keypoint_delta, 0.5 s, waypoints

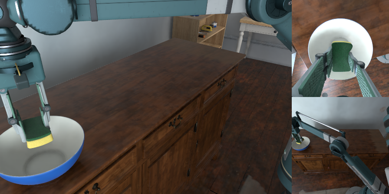R -299 399 507, 1 100 0, 86 -1 51, 47. Camera 1503, 1 52 86, 100 -1 0

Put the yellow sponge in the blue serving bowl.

R505575497501500503494501498
